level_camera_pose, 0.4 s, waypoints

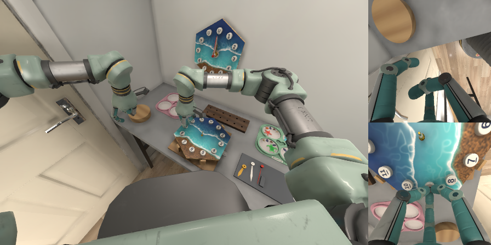R 9 471 400, 0 100 0, -95 0 -32, 4, tips 0 -8 147, 10 6 148, -10 6 148. L -248 407 383, -18 98 7, 91 19 -36, 46, tips 0 -29 102, 28 -16 147, -28 -16 147. Base. Camera 558, 0 76 65, 100 0 0
R502618350500600500405500468004t500500500i500500500m500500500 L438602346482598507591519464046t500500500i500500500m500500500 B500500500

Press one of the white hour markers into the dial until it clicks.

R502620350500600500405500468001i497499499m502499499 Lm500499500
